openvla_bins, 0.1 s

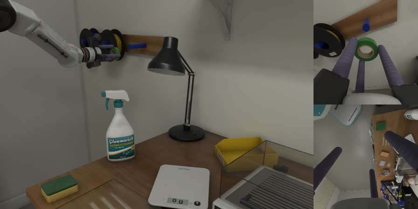R -421 -192 612, 1 95 31, 16 -30 94, 116. L -212 -249 1350, 68 -17 71, 72 33 -61, 58. Camera 520, -1 -95 -31

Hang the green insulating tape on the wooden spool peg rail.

128 128 128 128 128 128 255 126 126 132 132 129 125 106
